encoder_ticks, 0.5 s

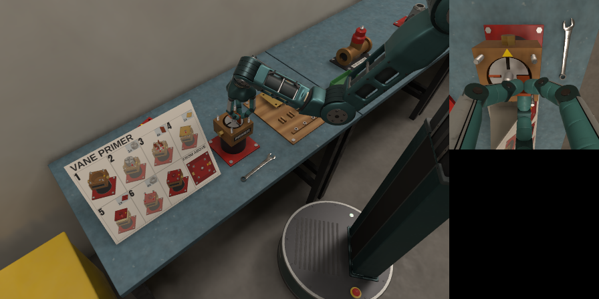R joints 5 19 93 -34 -92 -122, 507 -96 179, 2 2 -100, -34 94 2, 3, tips 0 -10 150, 7 4 151, -11 6 152. Torso joints 831. Base. Camera 395 659 950, 14 -60 -78, -98 -19 -2
2104,2266,3101,1657,1006,665,3,0,-10,150,7,4,151,-11,6,152,831,0,0,2048

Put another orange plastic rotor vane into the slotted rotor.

2124,2247,3117,1700,1037,660,0,0,-6,148,-1,-1,146,0,0,146,831,0,0,2048
